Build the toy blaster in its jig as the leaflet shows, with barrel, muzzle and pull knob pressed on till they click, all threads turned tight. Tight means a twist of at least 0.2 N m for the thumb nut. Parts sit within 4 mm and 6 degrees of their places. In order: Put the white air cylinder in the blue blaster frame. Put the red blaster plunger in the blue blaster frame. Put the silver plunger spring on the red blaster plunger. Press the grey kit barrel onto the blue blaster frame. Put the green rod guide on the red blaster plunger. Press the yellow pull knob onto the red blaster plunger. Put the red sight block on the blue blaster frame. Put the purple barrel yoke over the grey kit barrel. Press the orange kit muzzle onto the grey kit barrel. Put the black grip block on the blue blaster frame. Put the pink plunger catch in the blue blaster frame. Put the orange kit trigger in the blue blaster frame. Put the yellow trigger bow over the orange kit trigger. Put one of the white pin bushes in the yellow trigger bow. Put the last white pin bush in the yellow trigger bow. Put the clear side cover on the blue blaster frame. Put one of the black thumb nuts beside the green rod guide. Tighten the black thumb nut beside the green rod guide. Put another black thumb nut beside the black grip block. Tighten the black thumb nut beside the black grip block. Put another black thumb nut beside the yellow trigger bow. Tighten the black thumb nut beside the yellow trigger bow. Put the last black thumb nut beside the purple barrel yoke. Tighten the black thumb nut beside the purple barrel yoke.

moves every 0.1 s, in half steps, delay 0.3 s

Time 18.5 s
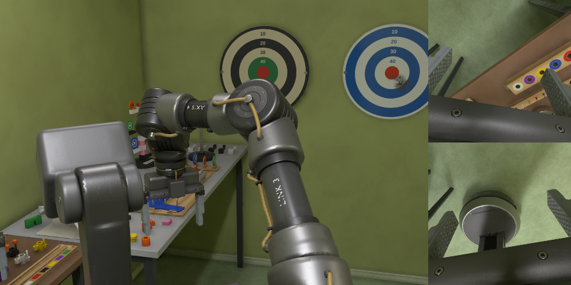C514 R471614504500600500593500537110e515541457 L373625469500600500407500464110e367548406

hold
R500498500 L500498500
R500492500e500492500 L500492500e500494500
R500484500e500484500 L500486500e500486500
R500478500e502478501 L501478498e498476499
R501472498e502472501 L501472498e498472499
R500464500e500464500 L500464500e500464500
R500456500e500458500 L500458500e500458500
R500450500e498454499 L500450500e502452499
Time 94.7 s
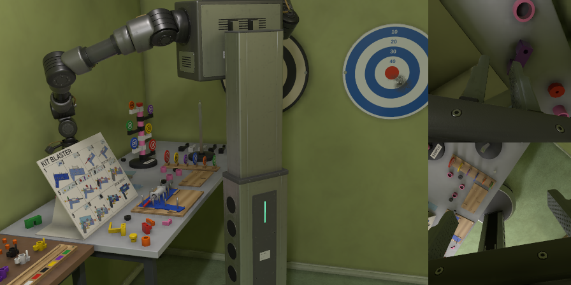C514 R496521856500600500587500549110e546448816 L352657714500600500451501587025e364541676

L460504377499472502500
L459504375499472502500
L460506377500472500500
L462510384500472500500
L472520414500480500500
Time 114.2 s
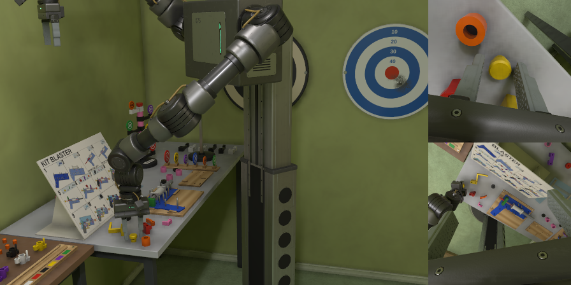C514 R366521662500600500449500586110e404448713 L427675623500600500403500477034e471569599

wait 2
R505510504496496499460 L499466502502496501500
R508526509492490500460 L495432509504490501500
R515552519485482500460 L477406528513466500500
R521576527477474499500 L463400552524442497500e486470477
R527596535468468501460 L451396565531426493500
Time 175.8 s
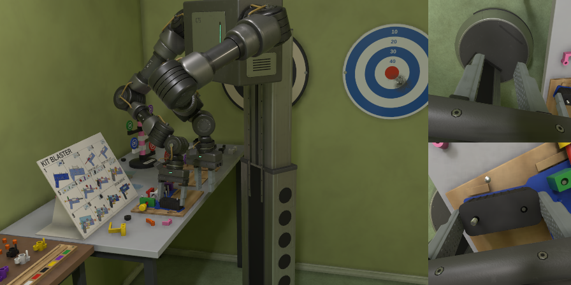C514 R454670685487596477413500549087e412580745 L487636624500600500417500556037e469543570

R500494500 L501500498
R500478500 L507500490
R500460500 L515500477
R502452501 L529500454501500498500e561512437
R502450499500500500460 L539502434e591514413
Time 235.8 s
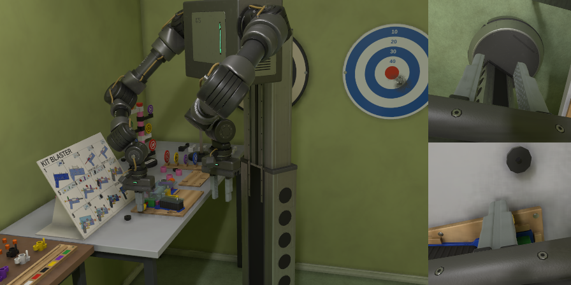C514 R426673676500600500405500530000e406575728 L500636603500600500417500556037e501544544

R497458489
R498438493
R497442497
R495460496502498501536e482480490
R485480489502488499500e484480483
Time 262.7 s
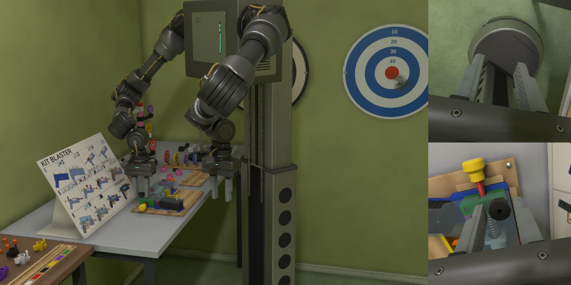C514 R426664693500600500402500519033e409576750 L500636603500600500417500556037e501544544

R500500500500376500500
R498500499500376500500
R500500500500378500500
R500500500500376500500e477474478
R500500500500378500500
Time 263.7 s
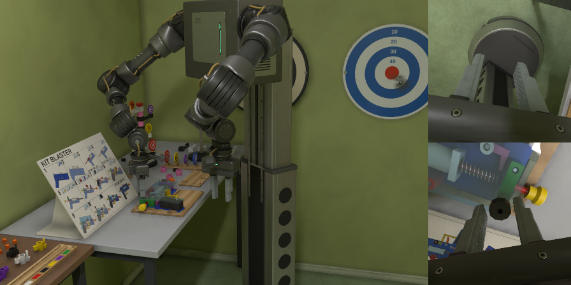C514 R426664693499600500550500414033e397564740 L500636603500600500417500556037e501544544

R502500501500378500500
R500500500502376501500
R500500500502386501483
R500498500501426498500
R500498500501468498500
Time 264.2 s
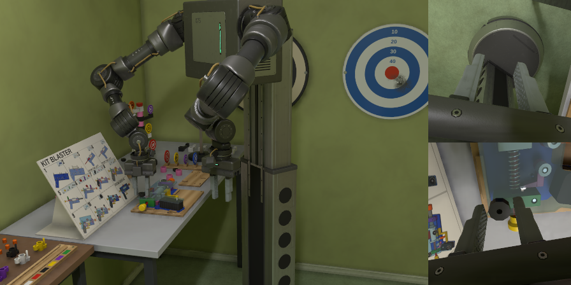C514 R426664693499600500600500494033e393559734 L500636603500600500417500556037e501544544

hold
R500500500500508500500
R500500500500550500500
R500500500500594500490
R502500501500618500500
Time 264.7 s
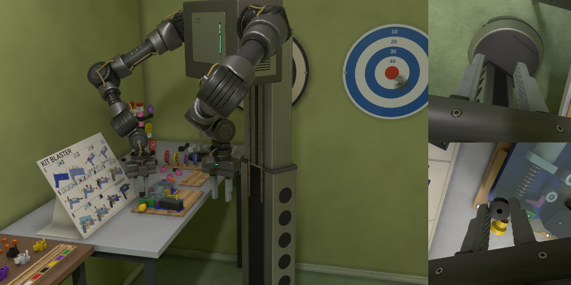C514 R426664693500600500593500536024e391556730 L500636603500600500417500556037e501544544

R502500501500622500500e514522529
R502500501500624500500
R500500500499624502500
R500500500499624502500
R500500500499622502500
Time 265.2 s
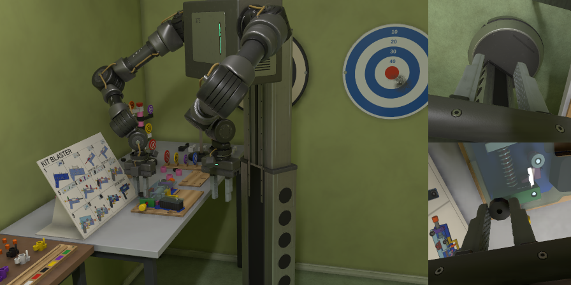C514 R426664693500600500583500445024e395562736 L500636603500600500417500556037e501544544

R500500500500624500500e516520522
R500500500500624500500
R500500500500622500500
R502500501500622500500
R502500501499622502500
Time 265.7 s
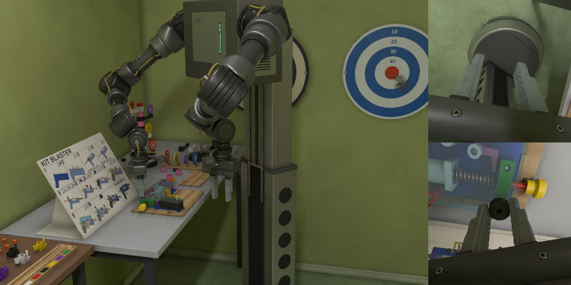C514 R426664693500600500500500400024e399567742 L500636603500600500417500556037e501544544

R502500501499624502500e520520517
R500500500499622502500
R500500500499624502500
R500500500499622502500
R500500500499624502500
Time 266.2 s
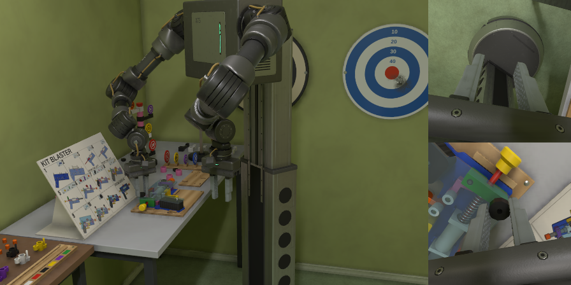C514 R426664693500600500407500464024e405573747 L500636603500600500417500556037e501544544

R500500500499624502500e522518511
R500500500499626502500
R500500500500622500500
R500500500500616500510
R501500498500576500509
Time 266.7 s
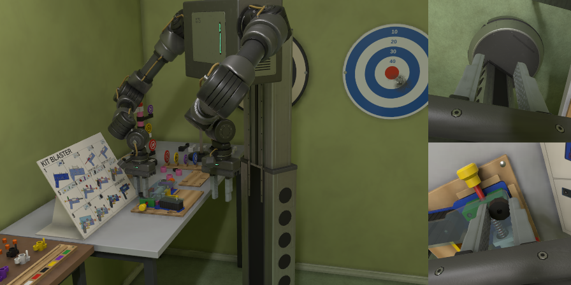C514 R426664693500600500418500557024e410578751 L500636603500600500417500556037e501544544

R501500498500532500500
hold
hold
hold
hold
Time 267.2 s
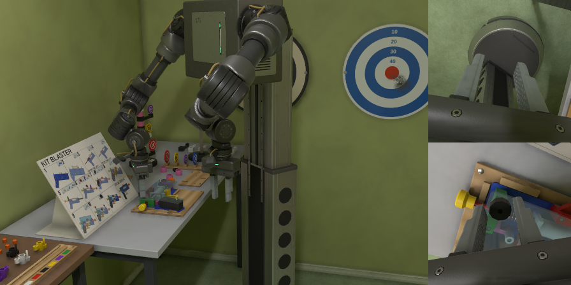C514 R426664693500600500471500596033e415582752 L500636603500600500417500556037e501544544

R502500501500450500500
R502500501500400500500
R500500500500374500500e469476491
R500500500500376500500
R499500502500376500500
R501500502500374500500
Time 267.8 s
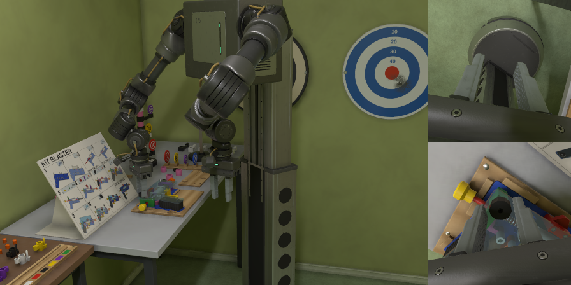C514 R426664693500600500433500574033e412579751 L500636603500600500417500556037e501544544

R502498501500374500500
R502498501500374500500e472476483
R500500500500374500500
R498500501500374500500
R500500500500374500500
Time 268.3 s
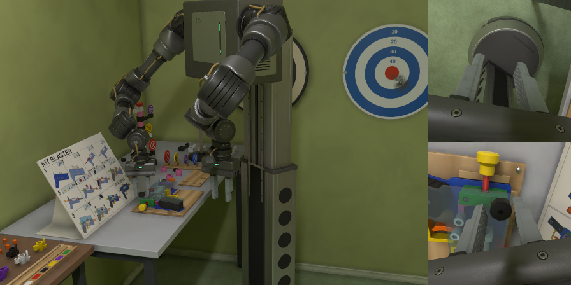C514 R426664693500600500404500473033e405574748 L500636603500600500417500556037e501544544

R500500500500374500500
R500500500500376500500e476474476
R499500502500374500500
R500498500500374500500
R500498500500372500500
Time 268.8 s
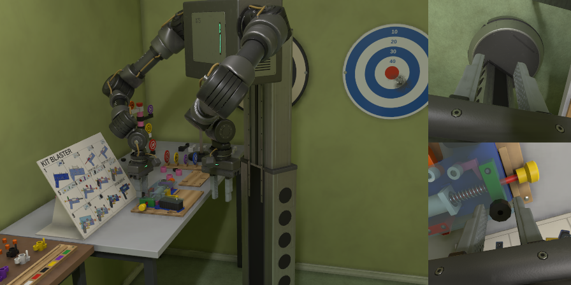C514 R426664693500600500482500402033e400568743 L500636603500600500417500556037e501544544

R500500500500374500500
R500500500500384500484e482476469
R500500500500424500500
R501498498500468500500
R502500501
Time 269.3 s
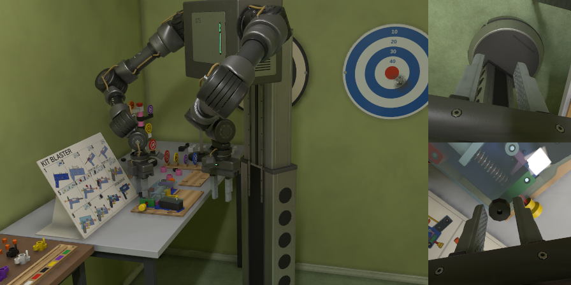C514 R426664693500600500580500440033e395562737 L500636603500600500417500556037e501544544

hold
hold
R500500500500508500500
R500500500500544500490
R500500500500584500500
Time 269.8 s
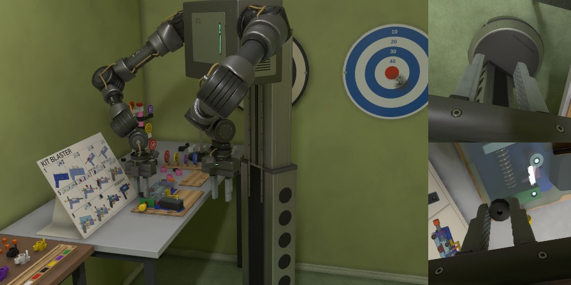C514 R426664693500600500592500460023e394561736 L500636603500600500417500556037e501544544

R500500500500604500500
R500500500500608500500
R500500500500608500500
R500500500500612500500e517518520
R502500501500610500500
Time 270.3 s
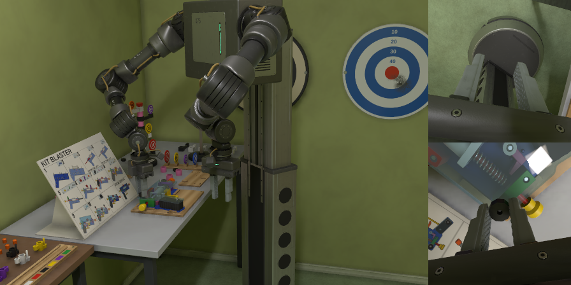C514 R426664693500600500548500412023e397565740 L500636603500600500417500556037e501544544

R502500501500608500500
R502500501500608500500
R501500502500610500500
R499500502499610502500e517516513
R499500502500610500500
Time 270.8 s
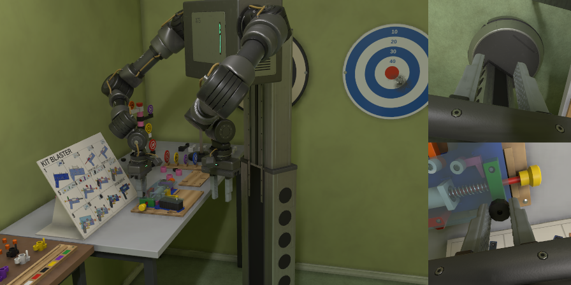C514 R426664693500600500462500407023e401569744 L500636603500600500417500556037e501544544

R501500502500610500500
R501500502500604500500
R504500501500568500500
R504500501500530500500
hold
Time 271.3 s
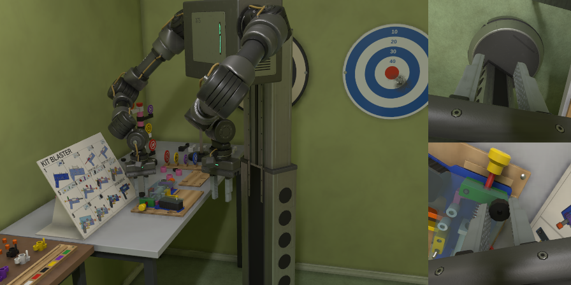C514 R426664693500600500401500485023e407575749 L500636603500600500417500556037e501544544

hold
R504500501500504500510
hold
hold
hold
R500496500
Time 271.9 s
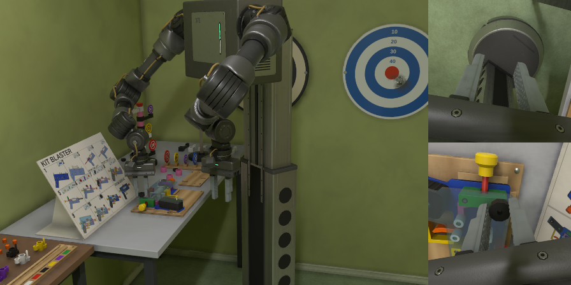C514 R426664693500600500400500497023e408575749 L500636603501600500417500556037e501544544

R500480500
R498462499500496500500e474476488
R498448499500482500500e457458476
R501444502502464501503e446444471
R507450525502442501500e459450496
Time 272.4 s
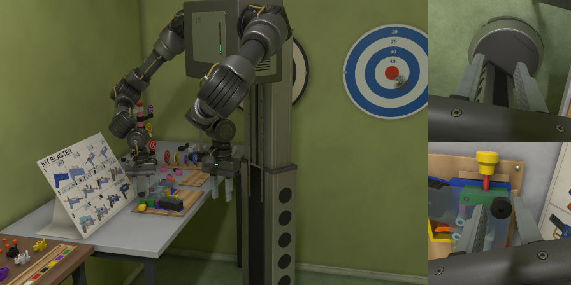C514 R426662693500600500400500498033e406574749 L500636603500600500417500556037e501544544

R511462552500424500500
R517484582501416498500
R519504604501412498500
R521516611500414500500
R521518611500414500500
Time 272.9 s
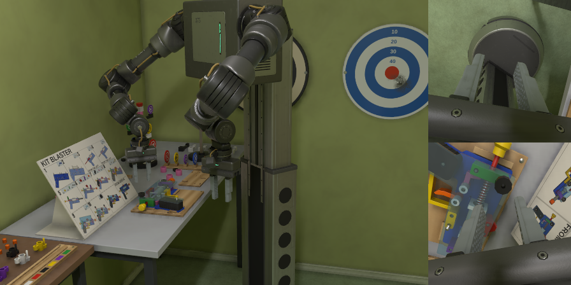C514 R427650700500600500411499454036e398563753 L500636602500600500417500556037e501544544

R521518609500414500500
R521516609500414500500
R521516609500414500500
R521516611500412500500
R521516611498412499500
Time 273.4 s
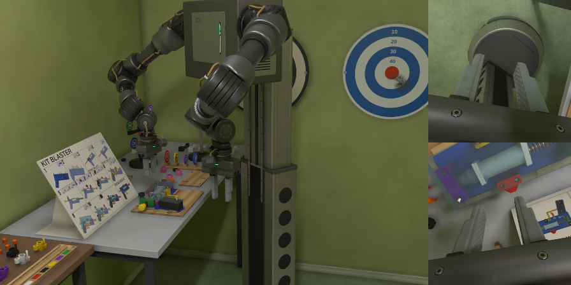C514 R432653725500600500460500408036e403558776 L500636603500600500417500556037e501544544

R521516609498412499500
R519520604498416501500e531456556
R516526591499426502500
R508534555499452502500
R505540525500478500500
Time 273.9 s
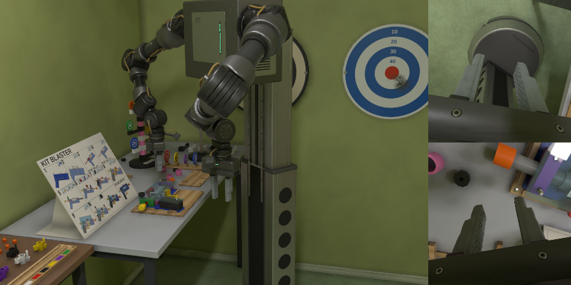C514 R437658753501600500534500406036e414546799 L500636603500600500417500556037e501544544

R501528502
hold
hold
R500500500
R500502500
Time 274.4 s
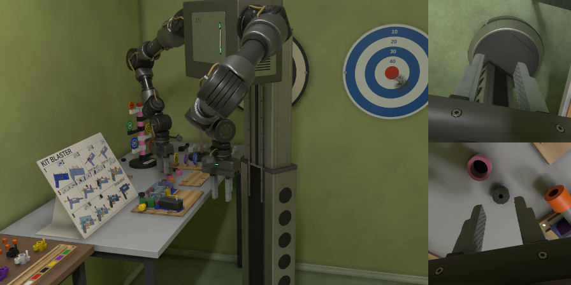C514 R440666766500600500566500425036e417546802 L500636603500600500417500556037e501544544

R500516500500498500500
R501530498500496500500
R501540498
R501542498
R500538500
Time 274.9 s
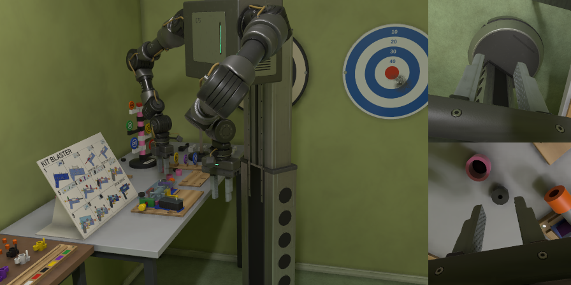C514 R440668766500600500566500425036e417548801 L500636603500600500417500556037e501544544

R500530500
hold
R500504500
R500500500
R500500500500500500481
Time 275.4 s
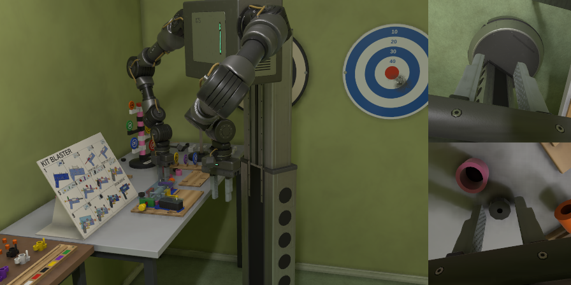C514 R440677766500600500567500426036e418555797 L500636603500600500417500556037e501544544

hold
hold
hold
hold
hold
hold
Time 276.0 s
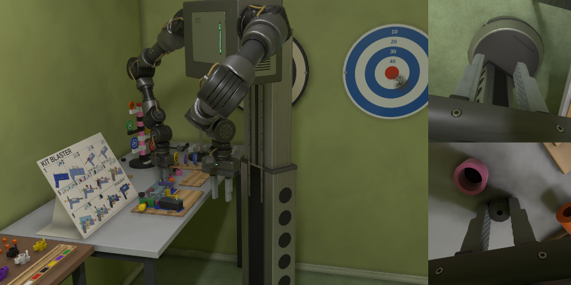C514 R440677766500600500567500426024e418555797 L500636603500600500417500556037e501544544

R500500500500500500490
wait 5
R501464496500496500500
R503430489500488500500
R510410461500462500500
R520412429500434500500
R525424397500418500500
R531438378501412498500e450538424
R532456368501410498500e435564378
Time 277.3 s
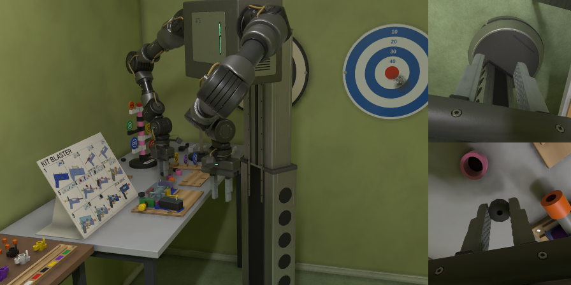C514 R440666763500600500575500434023e417548801 L500636603500600500417500556037e501544544

R532470368501408498500e428576332
R530482369500408500500e435576294
R527490370501408502500e451566270
R526498372501410502500e476548269
R528502373502412501500e495520275
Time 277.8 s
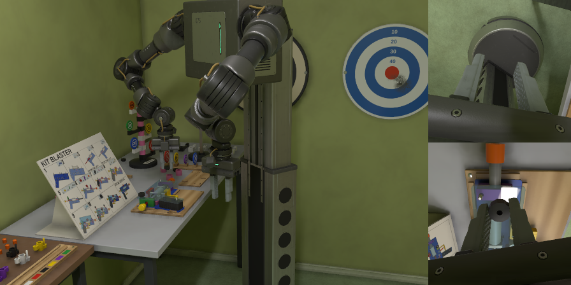C514 R448652733501600499600499503023e405557779 L500636603500600500417500556037e501544544

R531508371502412501500e509502292
R530512375502412501500e523496327
R528520389500422500500e532500374
R522522413498440499500e531502419
R514516448498464499500e519502458
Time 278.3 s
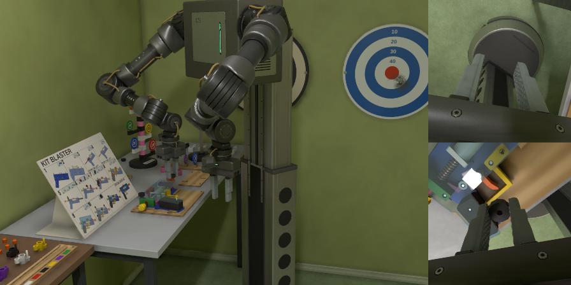C514 R456651697500600500562500579023e401566715 L500636603500600500417500556037e501544544

hold
hold
R499500502
R500502500
R498510499
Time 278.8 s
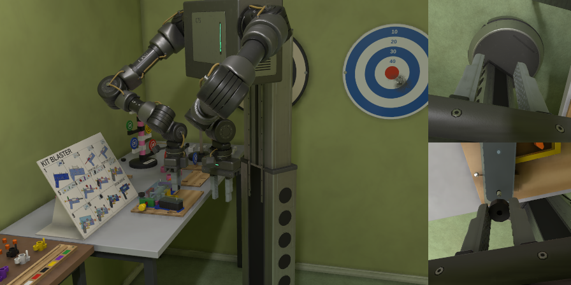C514 R460655682500600500529500596023e405567704 L500636603500600500417500556037e501544544

R498520501499500502500
R498528501
R498532501
R498528499500500500500
R500524500
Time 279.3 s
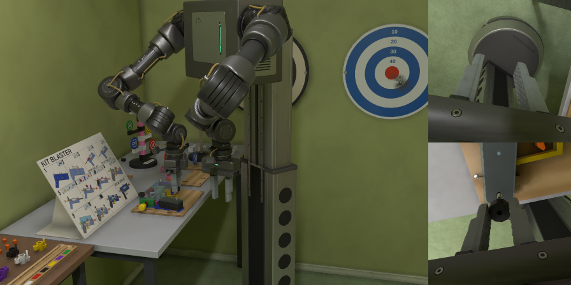C514 R460658682500600500529500596023e406568706 L500636603500600500417500556037e501544544

R500516500
R500510500500508500500
R500504500500548500500
R500502500500590500500
R500502500498616499500
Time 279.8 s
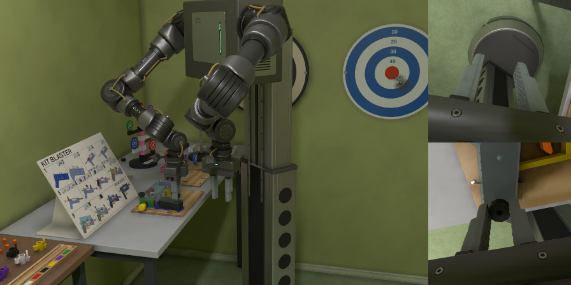C514 R460664682500600500529500596023e407571708 L500636603500600500417500556037e501544544

R500502500498622499500
R500502500500622500500
R500502500500622500500
R500502500498622499500
R500502500500622500500e511514518
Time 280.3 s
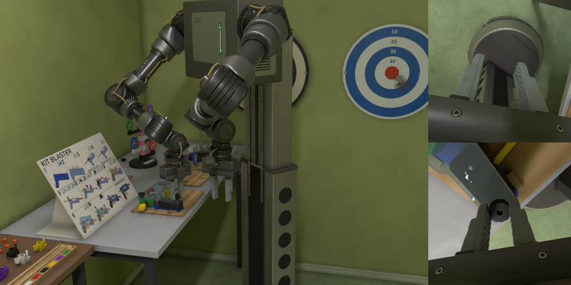C514 R460664682500600500585500552023e410576715 L500636603500600500417500556037e501544544

R500504500500622500500e500500500
R500504500500622500500e500500500
R500504500500620500500e499502502
R500504500500620500500e503504505
R500504500500620500500e501502502
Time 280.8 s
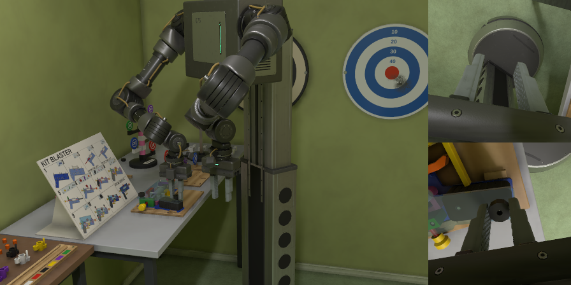C514 R460664682500600500587500450023e413580720 L500636603500600500417500556037e501544544

R500504500500622500500e499500498
R500504500500622500500e501502502
R500504500500622500500e501502502
R500504500500622500500e501502502
R500504500500622500500e501502502
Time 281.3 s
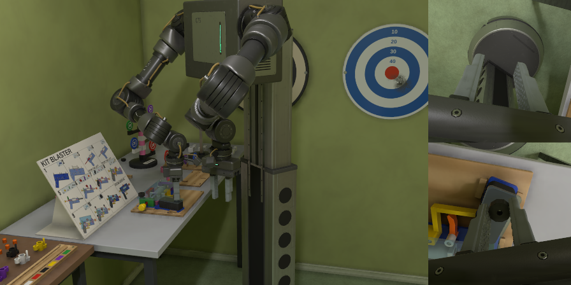C514 R460664682500600500488500401023e413580720 L500636603500600500417500556037e501544544

R500504500500622500500e500500500
R500504500500622500500e501502502
R499504502500622500500e501502502
R499504502500620500500e501502502
R499504502500622500500e505504506
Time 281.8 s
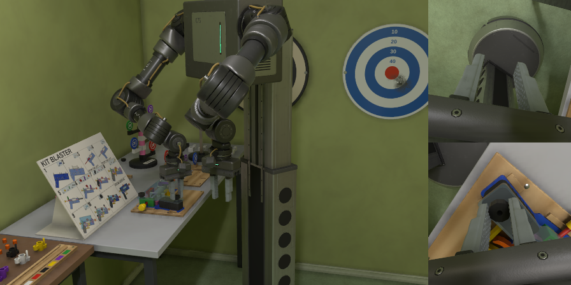C514 R460664682500600500407500462023e413580720 L500636603500600500417500556037e501544544

R499504502500614500500
R499504502500576500500
hold
hold
hold
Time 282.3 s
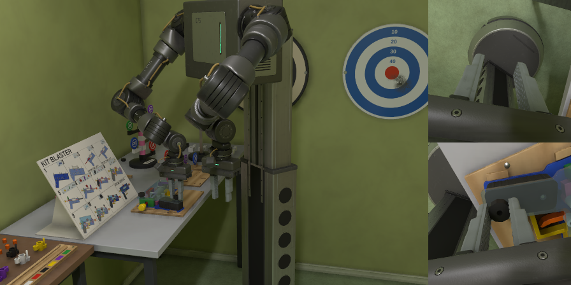C514 R460664682500600500415500553023e414582722 L500636603500600500417500556037e501544544

R500504500499500502510
hold
hold
hold
R500500500500500500500
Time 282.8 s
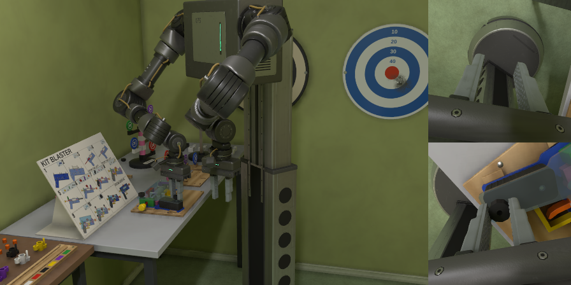C514 R460664682500600500423500563024e415583723 L500636603500600500417500556037e501544544

hold
R502498501500476500500
R502498501500430500500e484482478 L500500500
R500500500500394500500
R499500498500382500500
R500500500502382501500e480474463
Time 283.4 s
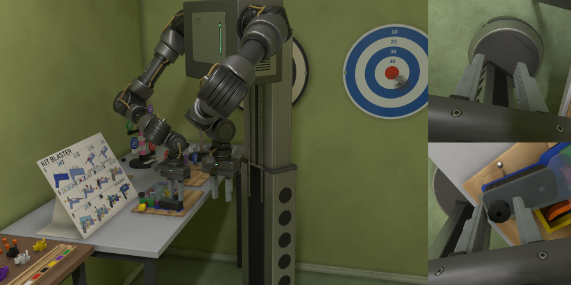C514 R460664682499600500419500559033e415583723 L500636603500600500417500556037e501544544

R500498500502380501500
R500498500502380501500
R500498500500380500500e484470462
R500500500501380498500
R500500500500380500500
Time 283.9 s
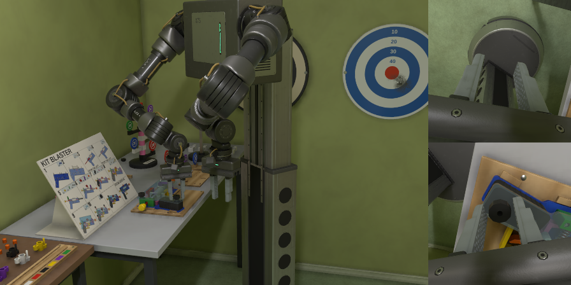C514 R460664682499600500411499455033e409575712 L500636603500600500417500556037e501544544

R500500500502380501500
R499498502502380501500e496486478
R500498500500380500500e499498498
R501500502500382500500e499506510
R499500502500380500500e501498498
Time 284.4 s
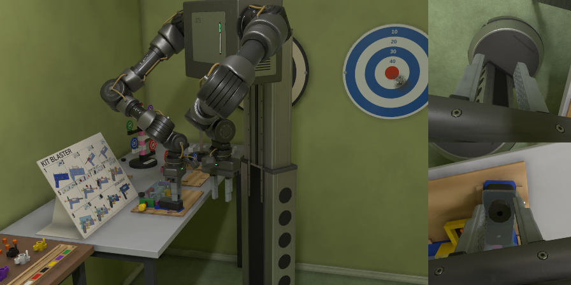C514 R460664682499600500496500400033e407568703 L500636603500600500417500556037e501544544

R500500500500380500500e501498498
R501500498500382500500e500500500
R500500500502382501500e500500500
R499498502502380501500e499500502
R499498502500382500500e500502506
